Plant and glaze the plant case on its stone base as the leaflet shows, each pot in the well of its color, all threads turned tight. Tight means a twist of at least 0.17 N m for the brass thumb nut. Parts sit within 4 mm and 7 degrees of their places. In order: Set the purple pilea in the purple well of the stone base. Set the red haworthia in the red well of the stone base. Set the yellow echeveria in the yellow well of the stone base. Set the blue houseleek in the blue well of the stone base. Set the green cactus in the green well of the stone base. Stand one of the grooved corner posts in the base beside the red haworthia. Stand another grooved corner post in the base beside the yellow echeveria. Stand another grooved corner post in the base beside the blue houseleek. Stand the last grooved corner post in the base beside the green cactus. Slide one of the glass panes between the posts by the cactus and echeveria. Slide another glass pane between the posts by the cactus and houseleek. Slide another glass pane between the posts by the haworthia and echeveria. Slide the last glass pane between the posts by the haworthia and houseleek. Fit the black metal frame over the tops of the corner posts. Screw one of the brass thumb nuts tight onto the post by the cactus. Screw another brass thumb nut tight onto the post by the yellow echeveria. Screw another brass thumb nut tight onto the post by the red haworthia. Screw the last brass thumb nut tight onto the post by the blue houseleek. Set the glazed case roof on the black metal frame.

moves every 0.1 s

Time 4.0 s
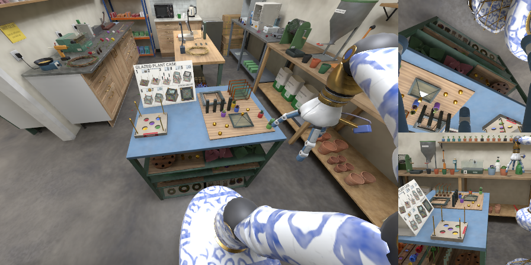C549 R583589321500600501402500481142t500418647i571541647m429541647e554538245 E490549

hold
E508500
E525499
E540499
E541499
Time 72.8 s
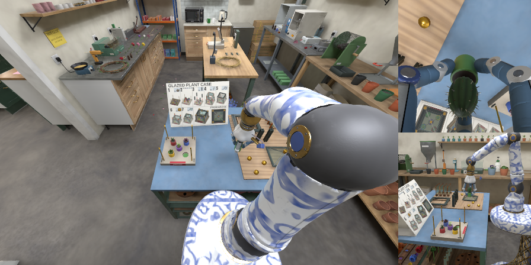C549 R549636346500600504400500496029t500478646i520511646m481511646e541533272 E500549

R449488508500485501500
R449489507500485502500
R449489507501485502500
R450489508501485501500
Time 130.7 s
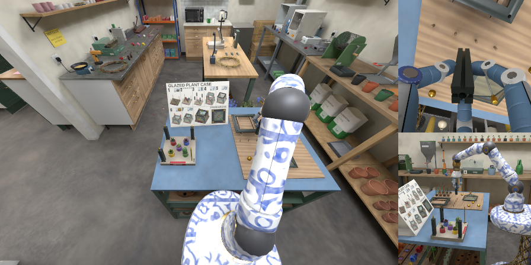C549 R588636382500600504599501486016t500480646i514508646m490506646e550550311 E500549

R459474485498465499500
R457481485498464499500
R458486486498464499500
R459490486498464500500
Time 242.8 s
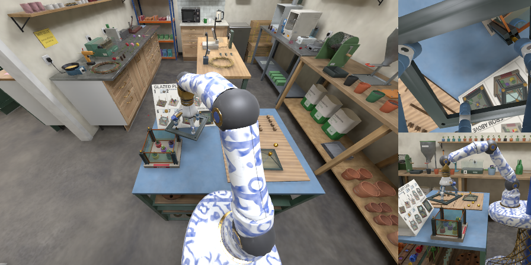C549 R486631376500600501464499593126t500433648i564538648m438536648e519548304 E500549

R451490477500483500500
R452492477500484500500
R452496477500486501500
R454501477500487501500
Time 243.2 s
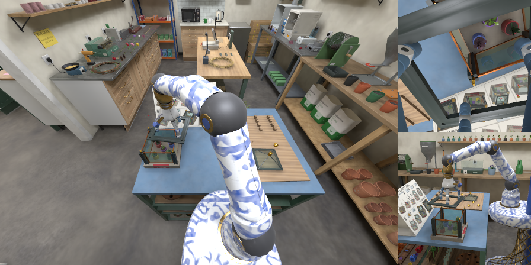C549 R462628365500600501439499580126t500433648i564538648m438536648e512549302 E500549

R462509481500489501500
R472516487500491501500
R485518493500495501500
R494515497500498500500
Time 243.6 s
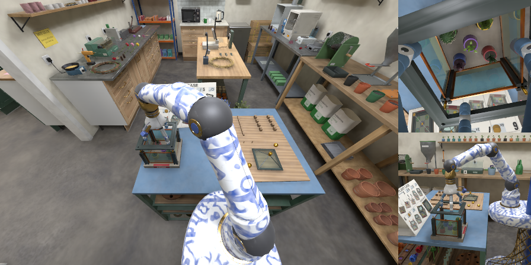C549 R449634358499600500429499571126t500433648i564538648m438537648e506552302 E500549

R500508499500499500500
hold
hold
hold
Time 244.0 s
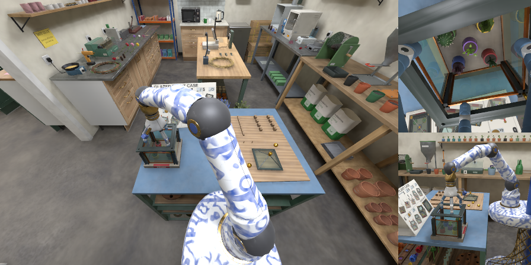C549 R449636358499600500429499570126t500433648i564538648m438536648e506552303 E500549

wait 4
R501498500
hold
hold
hold
R501500500500502500500
R502501500499503501500
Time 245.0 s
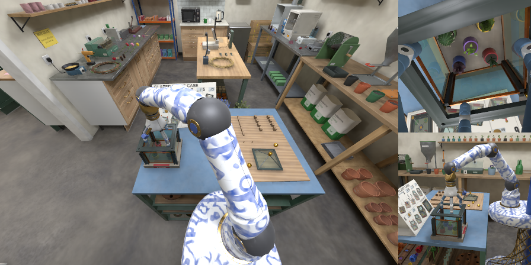C549 R449636358499600500430500571126t500433648i564538648m438536648e506552303 E500549

R501501500499502501500
hold
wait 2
R501498500
hold
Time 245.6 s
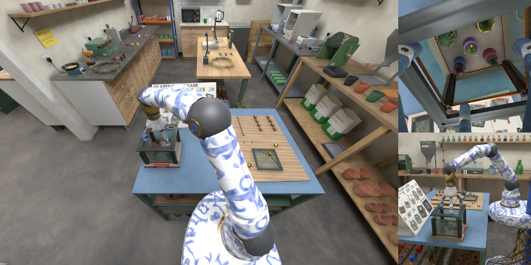C549 R449637358499600499431500572126t500433648i564538648m438536648e506552303 E500549

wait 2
R500499500
R500501499
R500502499500500499500
R500503500
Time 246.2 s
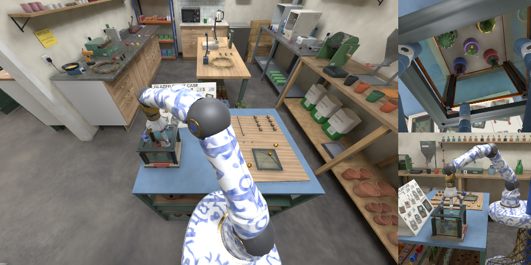C549 R449638358499600499431500572126t500433648i564538648m438536648e506552304 E500549

R500504500
R501505500
R500497500
hold
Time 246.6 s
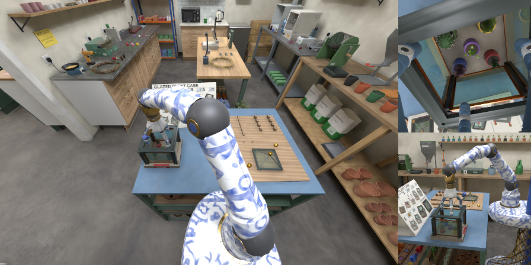C549 R449638358500600499431500572126t500433648i564538648m438536648e505553304 E500549

hold
Rt500491499i505502498m492504498
Rt500490498i509504496m490505497
Rt500488497i511505495m487506495
R501499500t500485495i513506494m486508494
R502499499t500483494i514507494m487509494
R502499499t500482493i513508494m488510494
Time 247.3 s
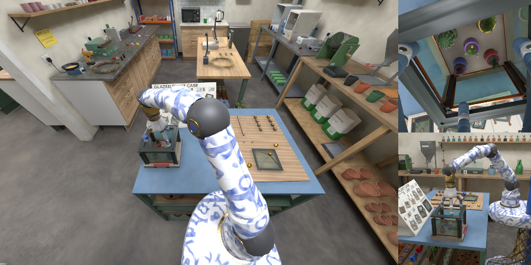C549 R450638358500600499431500572126t500431648i564536648m438534649e506553304 E500549

R501499500
R501500500
hold
R500500499500500500500
hold
R500499498
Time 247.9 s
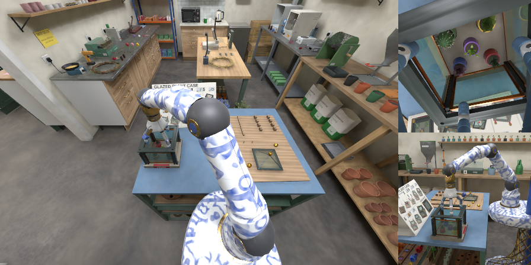C549 R449639359500600500431500572126t500431647i564535648m438534649e505553304 E500549

R500499498
R501500498
hold
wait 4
R501501499
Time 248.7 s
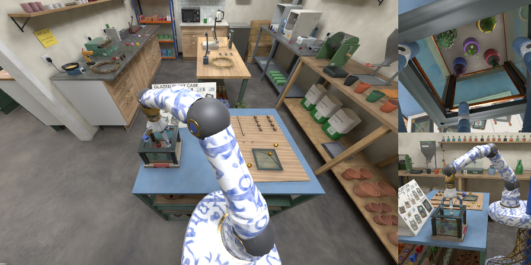C549 R450639359499600500431500572126t500431647i564535648m438534649e506553304 E500549

R501503499
R501504499
R501505499
R501505499
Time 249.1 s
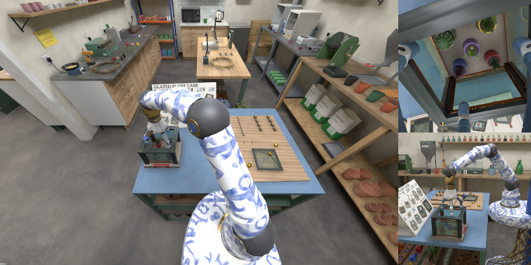C549 R450641359499600500431499572126t500431647i564535648m438534649e505553304 E500549

R500498500500500500500
R500497499
hold
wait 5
R499499500
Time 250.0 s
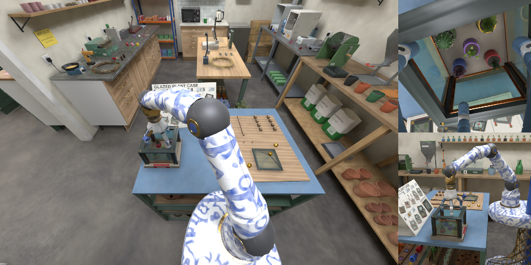C549 R450641359499600500431499572126t500431647i564534648m438534649e506553304 E500549

R499499499
R500500499
R501500498
hold
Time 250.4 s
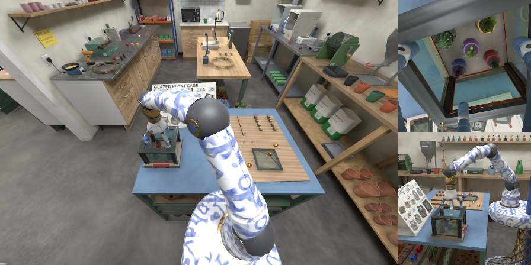C549 R449641359499600500431499572126t500431647i564534648m438534649e505553304 E500549

R501500498
R502500498
R502499499
R501499500
R501500500
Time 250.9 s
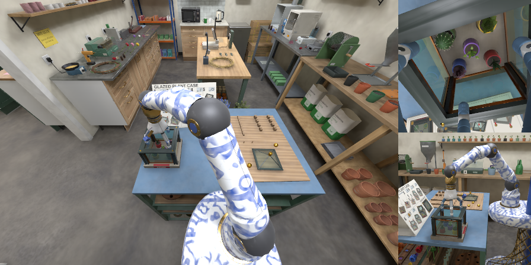C549 R450641359499600500431499572126t500431647i564535648m438534649e506553304 E500549

R500500500
R500500500499500499500
R500499499
hold
R500500499
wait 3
R499500500
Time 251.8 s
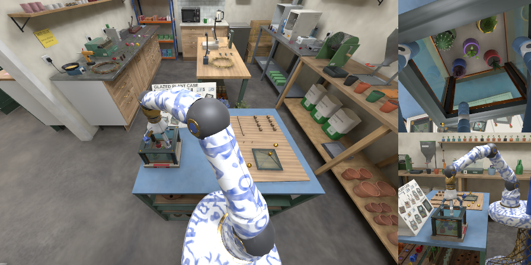C549 R449641359499600500431499572126t500431647i564535648m438534649e505553304 E500549

R498499500
hold
R500500499
R501500498
R502500498
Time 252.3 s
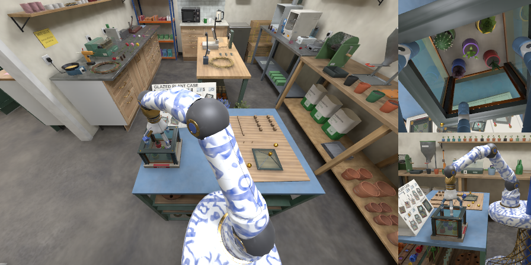C549 R449641359499600500431499572126t500431647i564535648m438534649e505553304 E500549

hold
R502500499
R502499500
R501499501
